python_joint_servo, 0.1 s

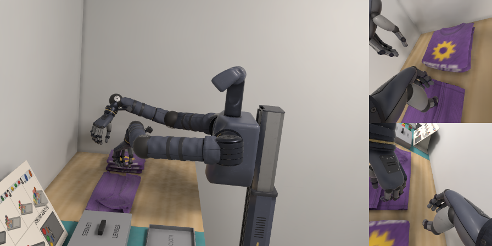R joints 77 44 -56 60 98 -83 -51, 648 -310 963, 0 0 -100, 46 89 0, 31, tips 15 23 124, 21 70 125, 4 70 125, -12 71 122, -27 72 109. L joints 83 -10 -89 70 65 -63 44, 512 -229 879, -12 1 -99, -75 65 10, 32, tips 15 -24 124, 21 -70 126, 4 -70 125, -13 -70 121, -27 -72 109. Torso joints 624. Base. Camera 228 1734 1536, 1 -98 -21, -100 -3 9
right.servo_j([1.342, 0.772, -0.979, 1.046, 1.706, -1.440, -0.884])
right.gripper.move(0.031)
right.move_thumb(0.015, 0.023, 0.124)
right.move_index(0.021, 0.070, 0.125)
right.move_middle(0.004, 0.070, 0.125)
right.move_ring(-0.012, 0.071, 0.122)
right.move_little(-0.027, 0.072, 0.109)
left.servo_j([1.449, -0.169, -1.550, 1.214, 1.129, -1.108, 0.766])
left.gripper.move(0.032)
left.move_thumb(0.015, -0.024, 0.124)
left.move_index(0.021, -0.070, 0.126)
left.move_middle(0.004, -0.070, 0.125)
left.move_ring(-0.013, -0.070, 0.121)
left.move_little(-0.027, -0.072, 0.109)
torso.move(0.624)
base.move(0.000, 0.000, 0.000)

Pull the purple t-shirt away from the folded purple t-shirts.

right.move_middle(0.004, 0.071, 0.125)
right.move_little(-0.028, 0.073, 0.109)
left.servo_j([1.442, -0.130, -1.542, 1.284, 1.144, -1.076, 0.667])
left.move_thumb(0.015, -0.023, 0.124)
left.move_ring(-0.013, -0.071, 0.121)
